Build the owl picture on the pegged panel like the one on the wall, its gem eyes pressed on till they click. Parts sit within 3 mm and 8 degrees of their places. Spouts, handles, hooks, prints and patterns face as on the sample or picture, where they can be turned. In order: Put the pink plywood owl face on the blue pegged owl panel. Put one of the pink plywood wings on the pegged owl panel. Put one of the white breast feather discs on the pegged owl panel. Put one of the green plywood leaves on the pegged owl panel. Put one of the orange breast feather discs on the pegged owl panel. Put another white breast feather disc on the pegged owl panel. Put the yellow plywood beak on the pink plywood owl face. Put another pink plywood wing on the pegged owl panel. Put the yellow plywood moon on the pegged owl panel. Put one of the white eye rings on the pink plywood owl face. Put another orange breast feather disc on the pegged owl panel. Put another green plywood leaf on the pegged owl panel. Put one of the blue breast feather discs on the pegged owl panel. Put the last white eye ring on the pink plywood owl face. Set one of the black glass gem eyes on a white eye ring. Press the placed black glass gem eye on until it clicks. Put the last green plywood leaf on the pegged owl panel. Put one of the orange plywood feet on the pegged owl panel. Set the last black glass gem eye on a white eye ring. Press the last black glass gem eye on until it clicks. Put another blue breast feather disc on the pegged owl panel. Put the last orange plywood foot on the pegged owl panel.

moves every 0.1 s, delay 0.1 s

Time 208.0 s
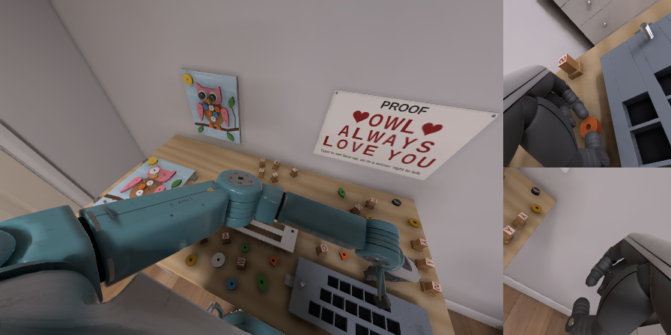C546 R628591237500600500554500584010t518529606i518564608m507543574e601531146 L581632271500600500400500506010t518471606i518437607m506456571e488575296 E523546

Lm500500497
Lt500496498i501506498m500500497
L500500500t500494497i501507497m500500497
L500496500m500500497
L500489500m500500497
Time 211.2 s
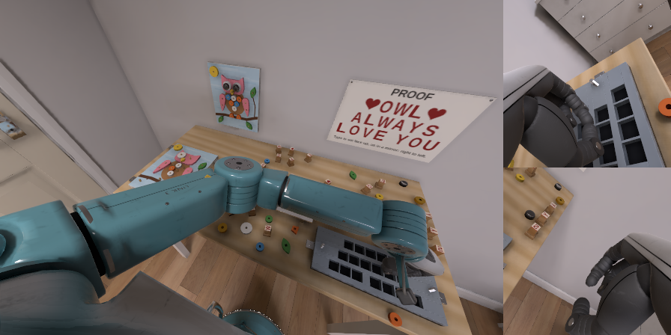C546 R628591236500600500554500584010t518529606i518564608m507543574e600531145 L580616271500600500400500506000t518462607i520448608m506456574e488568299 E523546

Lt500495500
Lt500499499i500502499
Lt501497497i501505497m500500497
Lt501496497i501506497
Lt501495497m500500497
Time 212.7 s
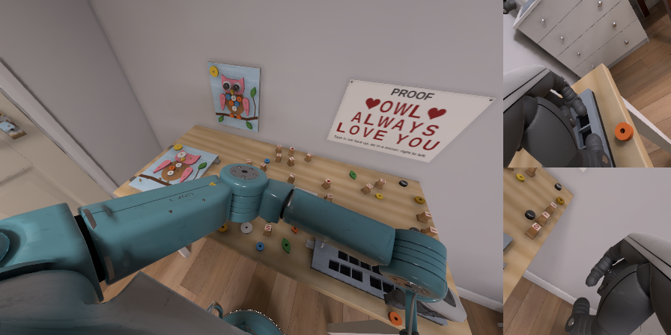C546 R628591237500600500554500584010t518529606i518564608m507543574e601531146 L578618254501600500403500523017t517475607i517430608m506456574e491571296 E523546

L499509497i500501500
hold
hold
hold
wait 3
L501500501
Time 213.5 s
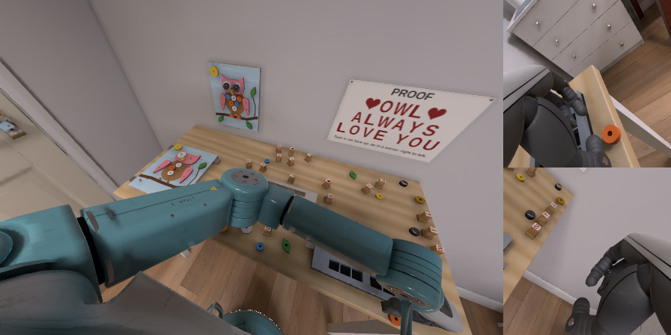C546 R628591237500600500554500584010t518529606i518564608m507543574e601531146 L577621252500600500403500524017t517476607i517431608m506456574e491573295 E523546

hold
hold
L501507498
L501515496
L501523496e498518489
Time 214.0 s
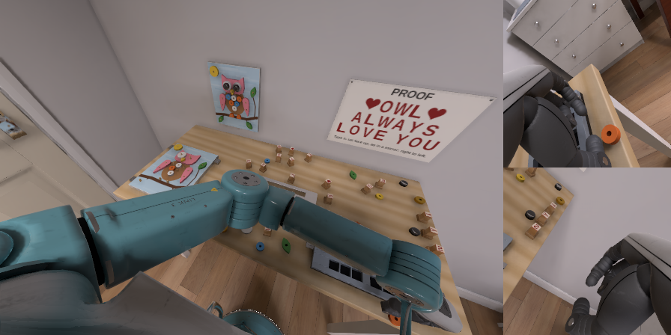C546 R628591237500600500554500584010t518529606i518564608m507543574e601531146 L578624252500600500403500524017t517476607i517431608m506456574e491574294 E523546

L500526497e497520488
L500520499e497515491
L500511500500501500500e498510494
L500505500
hold
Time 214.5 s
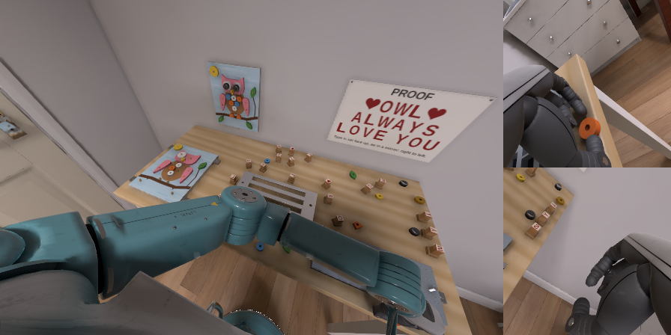C546 R628591237500600500554500584010t518529606i518564608m507543574e601531146 L578633251500600500403500525017t517476607i517431608m506456574e490581290 E523546

hold
Lt500497500i500503500
Lt500495500i500505500
Li500505500
Li500505500
Lt500499500i500503500
Lt500501499i500502499
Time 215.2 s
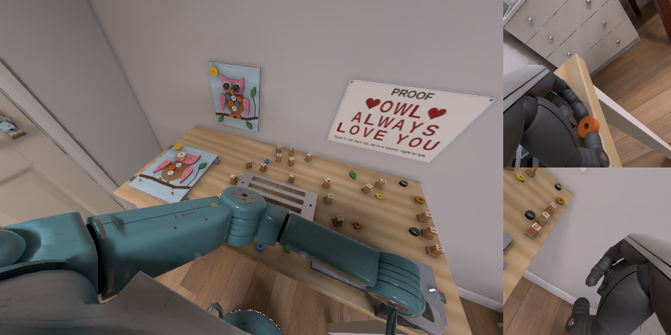C546 R628591237500600500554500584010t518529606i518564608m507543574e601531146 L578633251500600500403500525011t517472607i518436608m506456574e490581289 E523546

Lt501498498i501503498m500500497
Lt501497498i501504497
Lt501495498i501505498m500500497
Li501506498m500500497
Lm500500497
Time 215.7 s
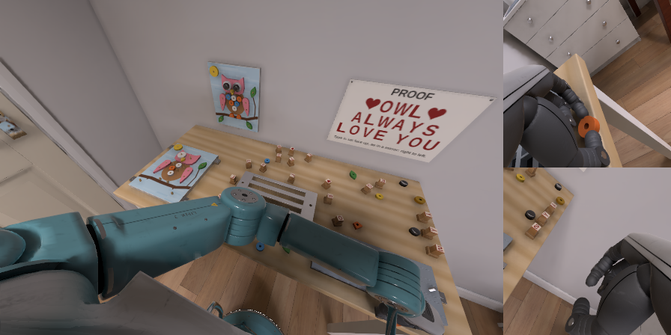C546 R628591237500600500554500584010t518529606i518564608m507543574e601531146 L578633251500600500403500525010t518471606i518436607m506456571e490581289 E523546

Lt499498499i500504499m500500497
Lt499499499m500500497
L500499500m500500497
L500492500
L499483502m500499500
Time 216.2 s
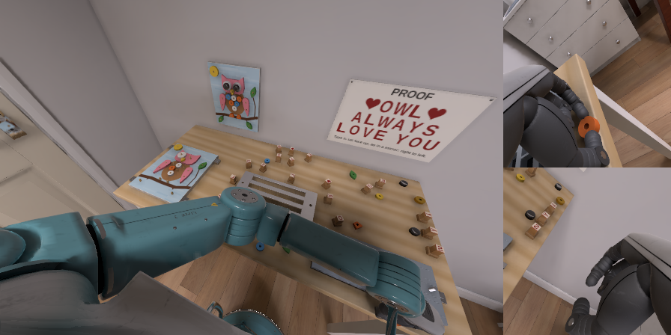C546 R628591237500600500554500584010t518529606i518564608m507543574e601531146 L578631251500600500403500525010t518471606i518437608m506456566e490581290 E523546

L493473509500499500500
L485467518500498501500
L474470531500497501500
L466478541500496500500t500498499e466487537
L461488546500496500500t500497499i501505498m500500499e458489537
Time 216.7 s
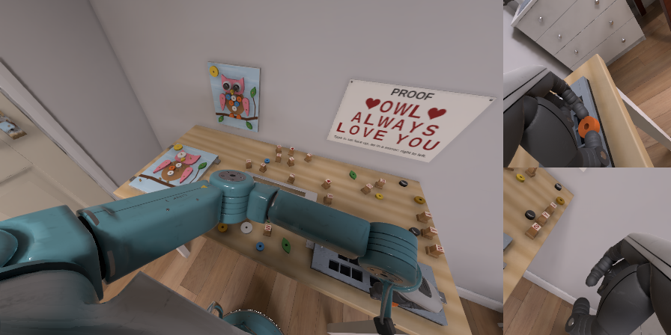C546 R628591237500600500554500584010t518529606i518564608m507543574e600531146 L570618261500600500402500522010t518471606i518437608m506455567e484577298 E523546

L460496547499496500500m500500498e453494531
L459500548499495501500t499496498i501506497m500500497
L458500548500495501500i501507497
L457501547500496501500t500495498m500500498
L457501545500496500500
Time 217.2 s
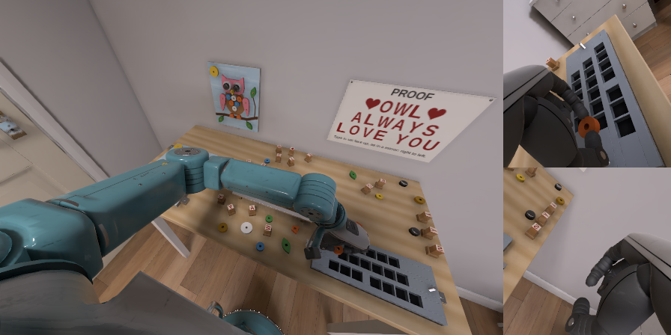C546 R628591237500600500554500584010t518529606i518564608m507543574e601531146 L548616286500600500401500513010t517471607i518437608m506455564e459574314 E523546

L457500545500495500500t500496498i501506497
L456500544500495501500t500498498i501504498
L455500544500495501500t500499499m500500502e451487503
L454501543500495501500
L453500541500495500500t499499499m500501503
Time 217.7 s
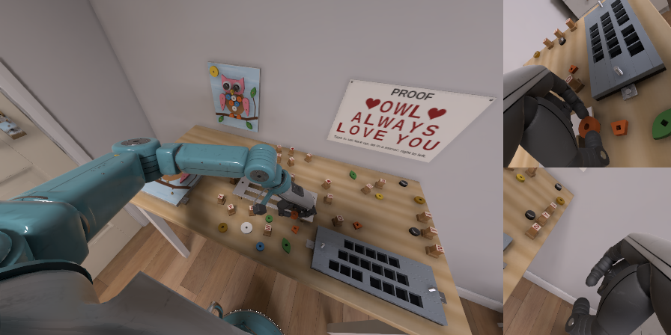C546 R628591237500600500554500584010t518529606i518564608m507543574e601531146 L522616312500600500400500504010t518471607i518437608m506455564e426568318 E523546

L452500540500495500500i500503499
L451501539500495501500
L451501538500495501500
L449500536500495500500
L448500536500495500500
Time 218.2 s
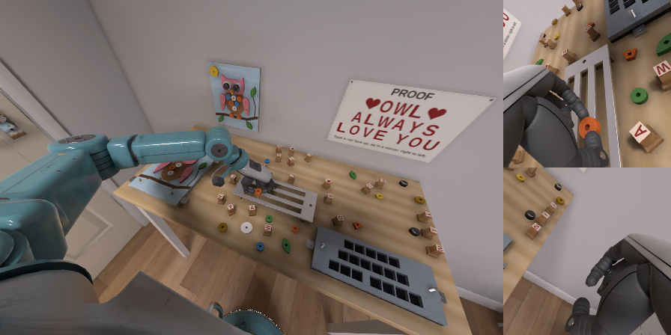C546 R628591237500600500554500584010t518529606i518564608m507543574e600531146 L499616330500600500400500495010t517471607i518437608m506456566e408564313 E523546

L447501534500495501500e470486485
L447500533500495501500
L446500531500495500500
L445500530500495500500
L444500529500495501500
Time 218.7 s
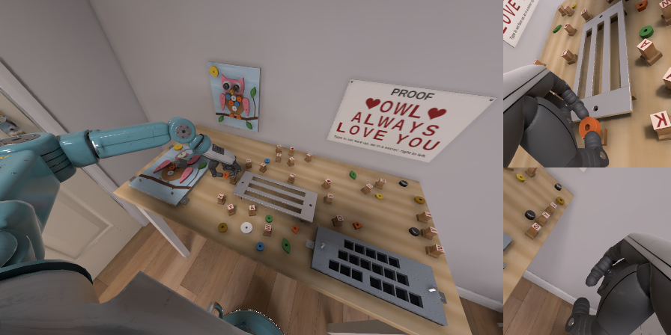C546 R628591237500600500554500584010t518529606i518564608m507543574e601531146 L470616348500600499401500486010t517471607i518437608m506456566e392558305 E523546

L444500528500495501500
L444501527500495500500
L443501526500495500500i501504498m500500501
L445502525500495501500
L449504523501496501500e499498500
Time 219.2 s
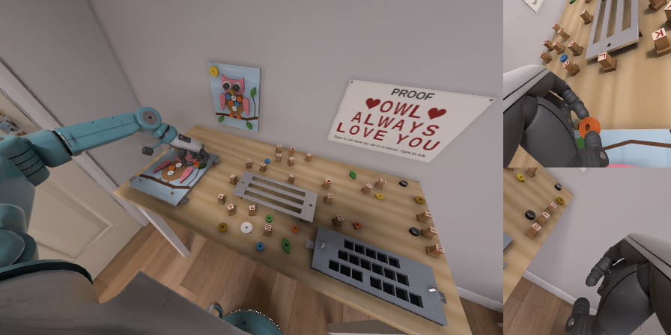C546 R628591237500600500554500584010t518529606i518564608m507543574e601531146 L440616362501600499403500477010t517471607i518437608m506456566e385555299 E523546

L463513516501497500500t500498499e502501503
L477520510500498500500i501505498m500499499
L490519504500499501500i501504498m500499498
L497512501t500499499m500500499
L501505500
